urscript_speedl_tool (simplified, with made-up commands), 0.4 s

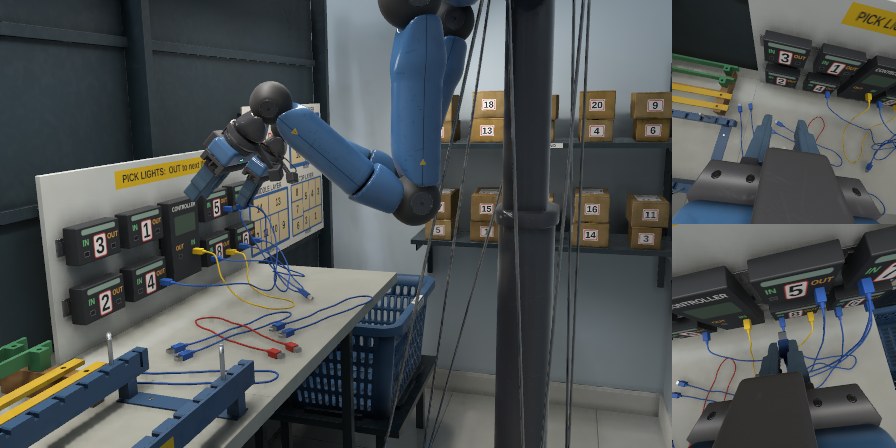R -242 246 1661, -53 83 19, 34 0 94, 15. L -262 162 1225, -66 71 23, 33 0 94, 34. Base. Camera 495, 0 19 98, 100 3 0

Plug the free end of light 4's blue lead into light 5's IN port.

right: speedl(in_tool([0.047, -0.019, 0.097, 0.01, 0.18, -0.01]), a=5)
right: rq_move(255)
left: speedl(in_tool([0.000, 0.000, 0.000, 0.00, 0.00, 0.00]), a=5)
left: rq_move(163)
set_base([0.000, 0.000, 0.000])
